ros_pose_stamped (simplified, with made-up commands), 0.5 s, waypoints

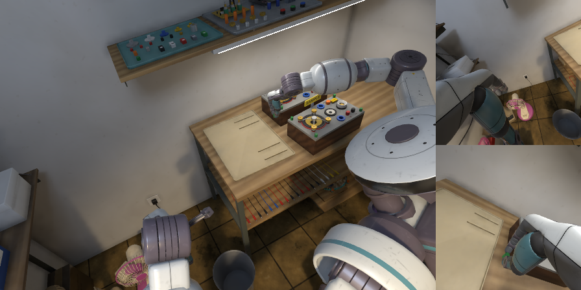R 758 -343 124, -1 1 -100, 89 -46 -1, 1, tips 21 43 153, 24 72 155, 9 56 79. L 513 456 293, 0 0 -100, -100 0 0, 119, tips 21 14 152, 30 -130 154, 6 -130 154. Base. Camera 130 503 944, 59 -42 -69, -69 -71 -16
right_pose: {position: {x: 0.7584, y: -0.3434, z: 0.1245}, orientation: {x: -0.855, y: -0.518, z: 0.000, w: 0.006}}
right_gripper: {position: 0.0007}
right_thumb: {thumb_x: 0.0214, thumb_y: 0.0430, thumb_z: 0.1528}
right_index: {index_x: 0.0241, index_y: 0.0724, index_z: 0.1547}
right_middle: {middle_x: 0.0090, middle_y: 0.0557, middle_z: 0.0790}
left_pose: {position: {x: 0.5132, y: 0.4558, z: 0.2929}, orientation: {x: -0.707, y: 0.707, z: 0.000, w: 0.001}}
left_gripper: {position: 0.1190}
left_thumb: {thumb_x: 0.0214, thumb_y: 0.0135, thumb_z: 0.1519}
left_index: {index_x: 0.0299, index_y: -0.1296, index_z: 0.1536}
left_middle: {middle_x: 0.0058, middle_y: -0.1301, middle_z: 0.1545}
base: {forward: 0.0000, left: 0.0000, turn_left: 0.000}

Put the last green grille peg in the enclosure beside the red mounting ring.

right_pose: {position: {x: 0.8921, y: -0.4409, z: 0.1714}, orientation: {x: -0.857, y: -0.514, z: -0.001, w: 0.002}}
right_gripper: {position: 0.0000}
right_thumb: {thumb_x: 0.0222, thumb_y: 0.0505, thumb_z: 0.1509}
right_index: {index_x: 0.0250, index_y: 0.0657, index_z: 0.1527}
right_middle: {middle_x: 0.0090, middle_y: 0.0558, middle_z: 0.0791}
left_pose: {position: {x: 0.5133, y: 0.4561, z: 0.2918}, orientation: {x: -0.707, y: 0.707, z: 0.000, w: 0.000}}
base: {forward: -0.0001, left: 0.0000, turn_left: 0.000}
